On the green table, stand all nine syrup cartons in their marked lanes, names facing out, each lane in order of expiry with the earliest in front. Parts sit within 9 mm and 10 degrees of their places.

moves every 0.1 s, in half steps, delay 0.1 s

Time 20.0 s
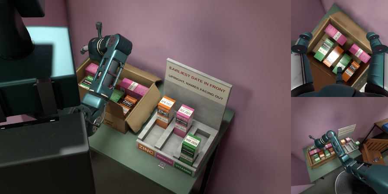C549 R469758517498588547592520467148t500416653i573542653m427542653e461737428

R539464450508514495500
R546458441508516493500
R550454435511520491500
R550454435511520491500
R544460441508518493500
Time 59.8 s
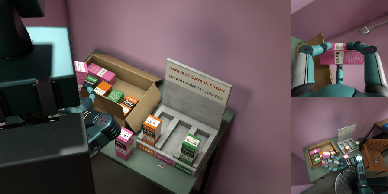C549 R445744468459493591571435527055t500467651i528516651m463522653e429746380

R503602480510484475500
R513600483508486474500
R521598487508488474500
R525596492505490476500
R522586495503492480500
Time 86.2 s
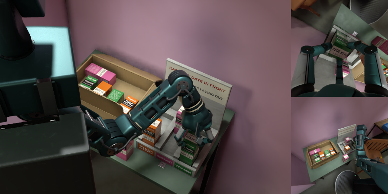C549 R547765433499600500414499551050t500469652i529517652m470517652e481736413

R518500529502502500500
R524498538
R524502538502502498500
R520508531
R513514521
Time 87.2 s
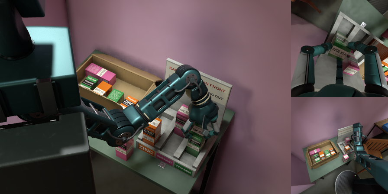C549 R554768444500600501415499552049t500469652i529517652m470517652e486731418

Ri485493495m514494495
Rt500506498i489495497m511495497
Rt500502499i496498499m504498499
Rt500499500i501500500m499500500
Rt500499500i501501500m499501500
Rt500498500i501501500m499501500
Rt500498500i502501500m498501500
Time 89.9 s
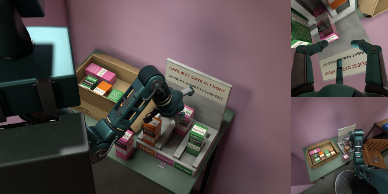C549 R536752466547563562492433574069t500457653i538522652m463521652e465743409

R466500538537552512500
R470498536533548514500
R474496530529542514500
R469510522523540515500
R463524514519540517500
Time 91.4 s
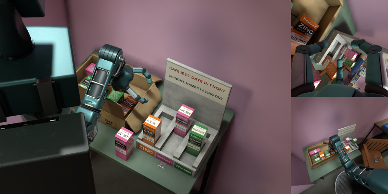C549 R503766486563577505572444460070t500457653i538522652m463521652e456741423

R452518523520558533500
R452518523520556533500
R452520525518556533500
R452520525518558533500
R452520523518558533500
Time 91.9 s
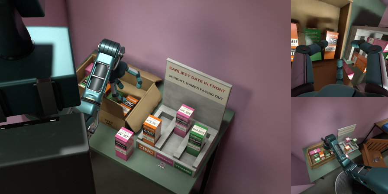C549 R489772493535593492552474418070t500457653i538522652m463521652e456739426

R453522519518556533500
R455524515516550531500
R459526511514544527500
R467530508511534521500
R476534503509526515500
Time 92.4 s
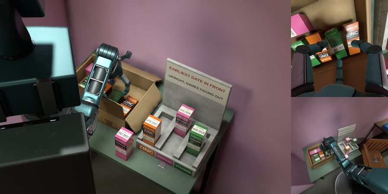C549 R476779498505600497512496401070t500457653i538522652m463521652e454741422

R486534501505514508500
R496530500
R500516500
hold
hold
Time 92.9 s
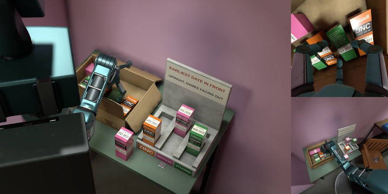C549 R473786498500600500503500400070t500457653i538522652m463521652e453742420

R500500500
hold
R502506500
R502510500
R502512500
R502512500
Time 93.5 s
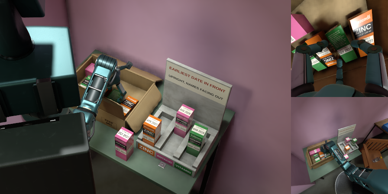C549 R474787498500600500504500400070t500457653i538522652m463521652e453742419

R500512498
R500510498
R500510500
R500512500
R500514500
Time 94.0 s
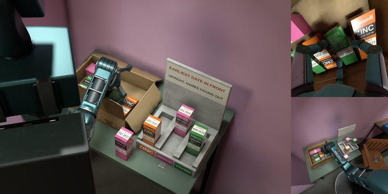C549 R474790498500600500504500400069t500457653i537521652m463521652e453742419

R500514500
R500512500i502501501
R500510498
Ri503502501
hold
Rt500505500i501501501
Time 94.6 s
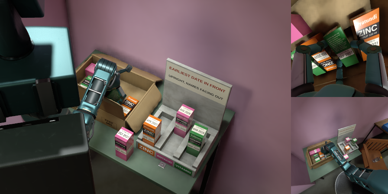C549 R474791498501600500504500400068t500457653i536521652m463522652e453742419

hold
Rt500505500
Rt500502499i496498499m505497499
Rt500506498i490494498m510494498
Rt500510497i484491496m516491497
Ri485492496m513493497
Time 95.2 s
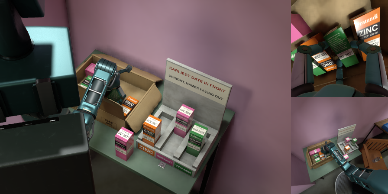C549 R474792498501600500504500400062t500462652i535520652m466520652e453743419

Ri486492496m511494497
Rm510495497
Rm510496497
Rm510496497
R502498498m510496498
R502482498m510497498
R502462500m510497498
R500446500
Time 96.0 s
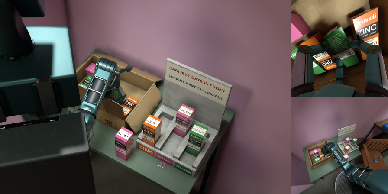C549 R474788498500600500504500400059t500464651i536521652m469518651e453742419

R500444500
R500456500
R500472500
R500486500
hold
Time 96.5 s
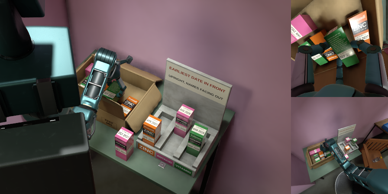C549 R474778498500600500504500400058t500464651i536521652m469518651e454742421

hold
R510488495504500496500
R525472488510498493500
R539456478517498487500
R552446471523500483500
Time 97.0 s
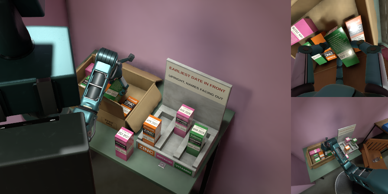C549 R479773496505600507505507400058t500464651i536521652m469518651e454743418

R558438464527500482500
R563434456529500480500
R561432450529500478500
R560434444531502478500
R554436437531502478500
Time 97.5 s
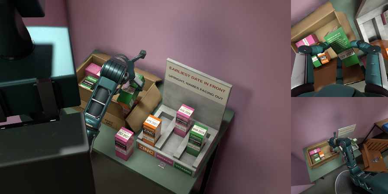C549 R496755484523591534508533406058t500464651i536521652m469518651e452746404

R550438431530504476500
R551444425530504474500
R551456421530506476500
R551472415528508476500
R552486413528510474500
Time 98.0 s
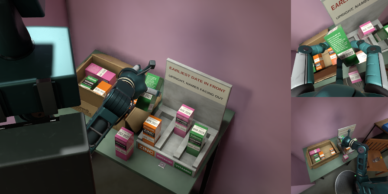C549 R510742464544571556514556418058t500464651i536521652m469518651e440747390

R551498415528512474500
R549508419526514476500
R543524427523512479500
R538540432523512481500
R534558434525514480500
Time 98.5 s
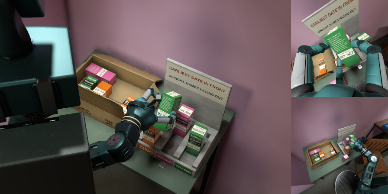C549 R523745443562545564519571432058t500464651i536521652m469518651e426746390

R528570434525514480500
R516578433525518480500
R506582434525522478500
R494586439527526480500
R485584445525528482500
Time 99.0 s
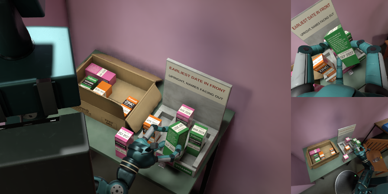C549 R527766425579515559523582448058t500464651i536521652m469518651e426746395

R486580461521526485500
R494574476515520489500
R499562490508510495500
R502550498504504498500
R502536502
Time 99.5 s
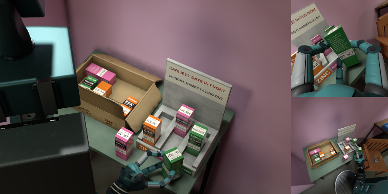C549 R525783419588500547523587456058t500464651i536521652m469518651e438747393

R500524502
R498518502
R500514500
R500508500
hold
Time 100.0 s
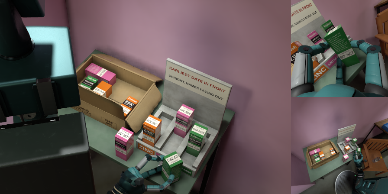C549 R525788419588501547523587456058t500464651i536521652m470518651e443748391

hold
Rt500505499i487492497m506496498
Rt500499500i493496499m501500500
Rt500493501i501500500m494504501
Rt500491501i503502500m491505501
Rt500491501m491505501
Ri502501500
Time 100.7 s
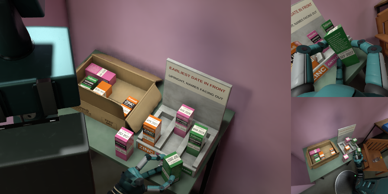C549 R525788419588501547523587455071t500456652i539522652m463522652e443748392

Rt500498500m498501500
R500500500
R492496496t500501500
R479490489
R467484484498500498500
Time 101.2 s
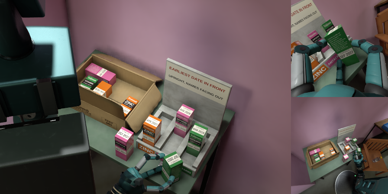C549 R523787418588501547523587455074t500455652i539523652m461523652e440747392

R463480484
R467476490493498492500
R474472500485496483500
R483470511478492473500
R487466519470490462500
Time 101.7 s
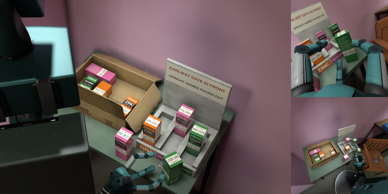C549 R515780417586496550535578447074t500455652i539523652m461523652e432747397

R488460525465488456500
R490458531461486451500
R492460534459484449500
R492462532459484449500
R494464530459484449500t500505500i496498500m504498500
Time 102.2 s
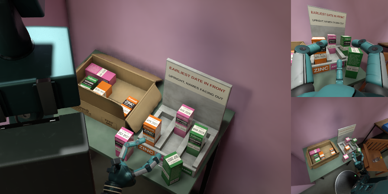C549 R512769425573480565568532433074t500455652i539523652m461523652e433747396

R494464530459484449500
R494464530461484449500t500505500i496498500m504498500
R496466526461486449500t500502500
R501470522461484449500t500506499i493496499m507496499
R509476519461484449500t500501500i499499500m502499500
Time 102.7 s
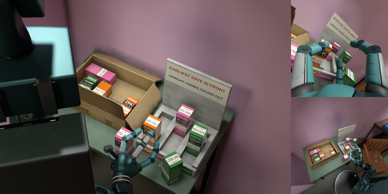C549 R510760433552478582577472443062t500461652i535520652m465520652e434747394

R513484517461482449500t500499500
R515494515461482449500
R513500511461480449500
R509504509461480449500
R508506506461478451500
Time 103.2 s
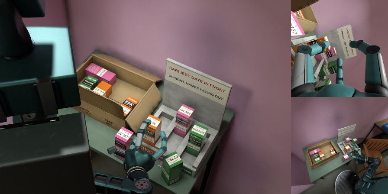C549 R513759437528491595559423476062t500461652i534520652m467519652e443748392

R508508504461478451500
R508506500461476451500
R506504498461476453500
R506502498461476453500
R506500496459476453500
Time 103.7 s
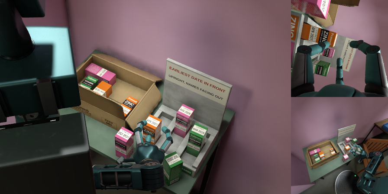C549 R514761437508519598519403517062t500460652i534520652m467519652e449747391

R504498494459474455500
R504496492459474457500
R508496493459472457500
R513496491456472459500
R517496487456470461500
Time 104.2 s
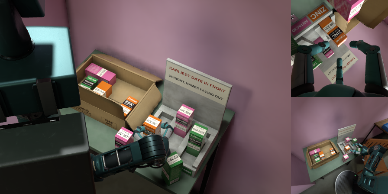C549 R516762435500554584472419552062t500460652i534520652m467519652e453747392

R523496483454470463500
R529496480452470467500
R532498476450468471500
R532500472450468473500
R532502472448470473500
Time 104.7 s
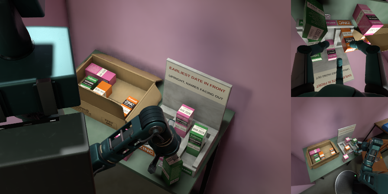C549 R524762428500586551435461565062t500460652i534520652m466519652e461746396

R530504474450472473500
R526506476453472475500
R521508477459476479500
R519514483467482484500
R513520487477486489500
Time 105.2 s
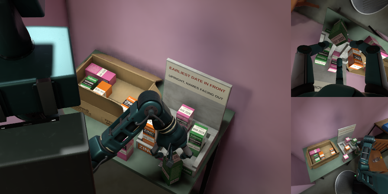C549 R531764421512598515417502555062t500460652i534520652m466519652e460746399

R506524492487492491500
R502518496494496496500
R500508498
R500502500
hold
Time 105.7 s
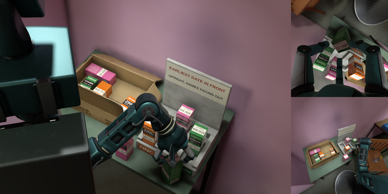C549 R532768419515599509414508551062t500460652i534520652m466519652e457746398

hold
R502512500
R502524500498500498500
R500530500
R498528500
R498524500
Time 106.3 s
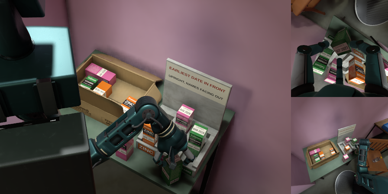C549 R532773419516598508415509551062t500460652i534520652m466519652e455747397

R500518500
R500512500
hold
hold
Rt500503500i498499500m502499500
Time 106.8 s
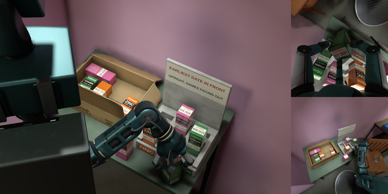C549 R532776419516598508415509551062t500460652i534520652m466519652e454747397

Rt500508500i493496500m504498500
Rt500505500i496498500
Rt500501500i496498500m504498500
Rt500501500i499499500m501499500
Rt500506498i494496498m506496498
Rt500511497i489493496m511493496
Rt500513496i486492495m514492495
R500496500m514492495
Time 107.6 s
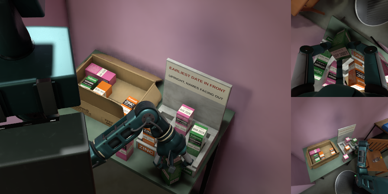C549 R532776419516598508415509551051t500466652i529516652m470518652e454747397

R500484500
R500472502
R500470502
R500474500
R500484500
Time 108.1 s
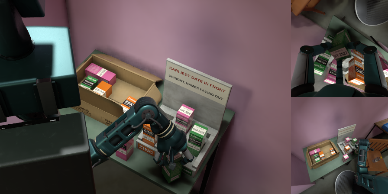C549 R532771420516598508415509551050t500467652i528516652m470517652e456746398

hold
R500498500
hold
R500498498502502500500
R499490488504512500500
R497480478508524499500
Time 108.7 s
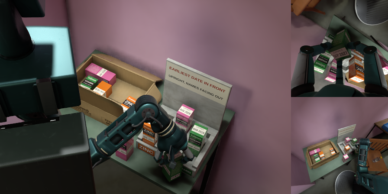C549 R532769419516598509416508554050t500467652i528516652m470517652e456746398

R498468472516536497500
R500462468520546495500
R508468474524552496500
R513476485528556494500m513491495
R518482493531558492500m513491495
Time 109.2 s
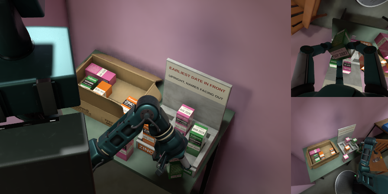C549 R534761412526594520447497585050t500467652i528516652m470517652e459746397

R522488495531558490500m513491495
R526490498531558488500m513491495
R526490496533558486500m513491495
R528492496533558484500m513491495
R528498496533556484500m513490495
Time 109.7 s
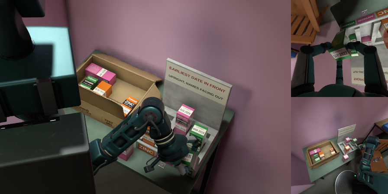C549 R541758411550583526496472596050t500467652i528516652m470517652e461745397

R528506502537556486500m513490495
R526514508539554488500m513490495
R521516511541554491500m513490495
R517516513543552491500m513490495
R515514513545552493500m513490495
